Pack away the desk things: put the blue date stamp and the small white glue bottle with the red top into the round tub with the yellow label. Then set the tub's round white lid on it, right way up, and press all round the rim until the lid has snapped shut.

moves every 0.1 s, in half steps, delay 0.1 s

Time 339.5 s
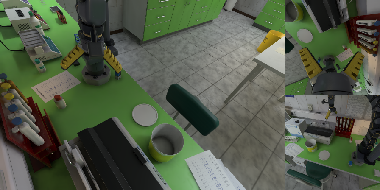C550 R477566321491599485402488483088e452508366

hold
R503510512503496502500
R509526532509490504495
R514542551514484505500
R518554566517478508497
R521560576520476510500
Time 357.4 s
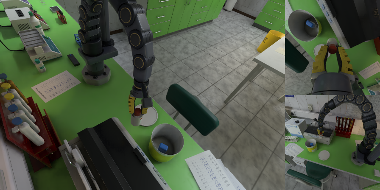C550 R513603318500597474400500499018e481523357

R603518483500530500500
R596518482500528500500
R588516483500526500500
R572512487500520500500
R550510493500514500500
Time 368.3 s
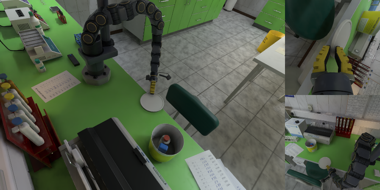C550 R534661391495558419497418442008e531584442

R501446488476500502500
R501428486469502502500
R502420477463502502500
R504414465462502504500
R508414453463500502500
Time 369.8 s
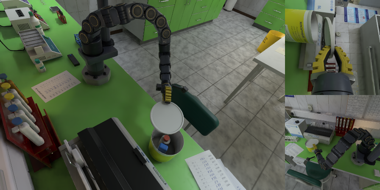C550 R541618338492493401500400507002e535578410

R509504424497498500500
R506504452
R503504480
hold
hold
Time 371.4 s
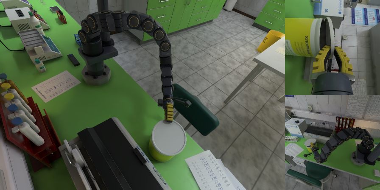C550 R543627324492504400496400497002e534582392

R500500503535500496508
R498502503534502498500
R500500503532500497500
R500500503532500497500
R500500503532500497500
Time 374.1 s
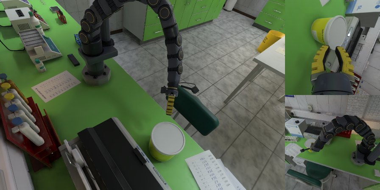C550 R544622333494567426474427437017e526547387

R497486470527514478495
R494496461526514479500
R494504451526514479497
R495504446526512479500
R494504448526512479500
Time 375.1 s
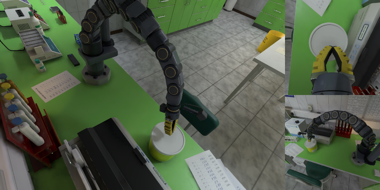C550 R541622309512593465437480425000e506547355

R502532497
R503528500
R500528500500500500500
R499526502
hold
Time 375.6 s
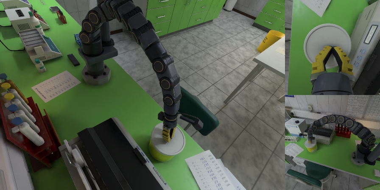C550 R542629307515593467436483425000e507553353

hold
R498500503
R494478501
R478472489
R458480479
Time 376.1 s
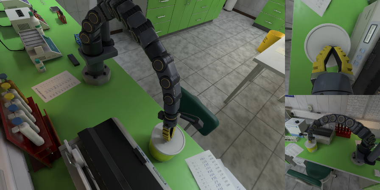C550 R541627307514593467436483425000e507551353

R451496476
R454510478
R470524487
R490532497
R498524499
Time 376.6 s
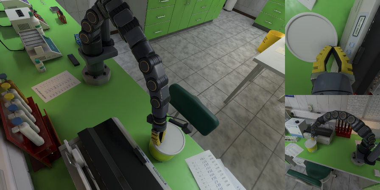C550 R530627302514593467436483425000e498551348

R500512500
R500494500
R504478498
R530472487
R558482479
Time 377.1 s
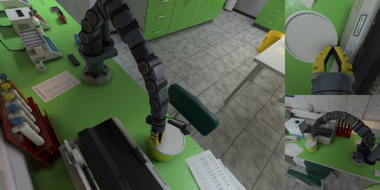C550 R530627302514593467436483425000e498550348

R572496474500500500500
R570512477
R544526488
R514536498
R501522498
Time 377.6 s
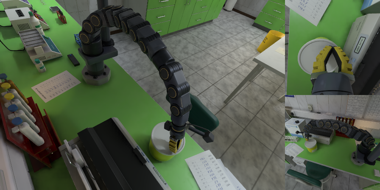C550 R546628296513594467436483425000e514560349

R500512503
R499496502
R501478508
R513472530
R525480556
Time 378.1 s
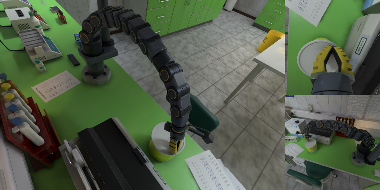C550 R546627297514593467436483425000e514559349

R530496567
R526512565
R517524538
R505534514
R500524500
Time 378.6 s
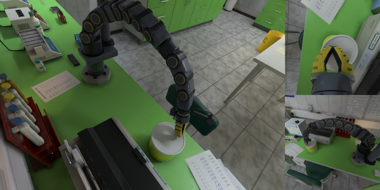C550 R553627311514593467436483425000e517554358

R499512502
R499496502
R493478502
R466472509
R438482523
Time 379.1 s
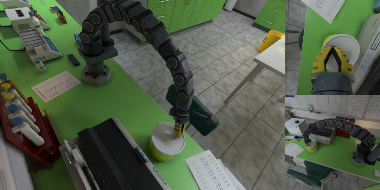C550 R552627312514593467436483425000e516553358

R429496532500500500500
R433508530
R458524519500500500500
R485534506
R496526502
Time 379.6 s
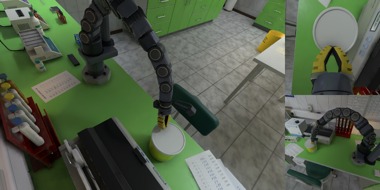C550 R537627319514593467436483425000e500546355

R497514500
hold
hold
R497488500
R495462504500500503521
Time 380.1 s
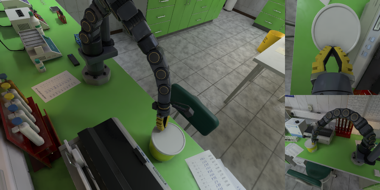C550 R537629319515593467436484425000e500547354

R490436510
R483422520500500500540
R472422531500500500540
R464432538500500500540
R466450535500500500527
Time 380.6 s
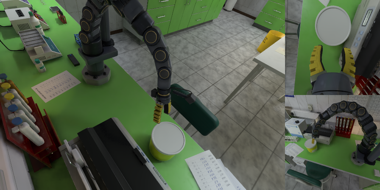C550 R534615322514593467436483425050e492535358

R475464524
R486480515
hold
hold
hold
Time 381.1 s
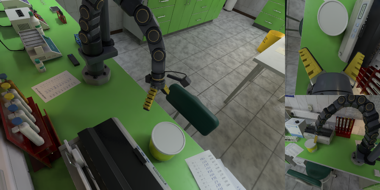C550 R527604329514593467436483425088e484527361

hold
hold
hold
hold
hold
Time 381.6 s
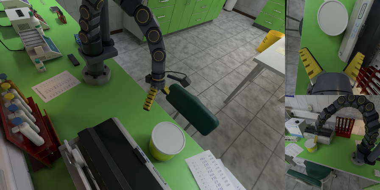C550 R527604329514593467436483425088e484528361

hold
hold
hold
hold
hold
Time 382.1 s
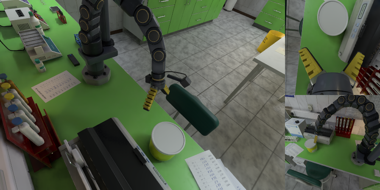C550 R527604329514593467436483425088e484527361

done
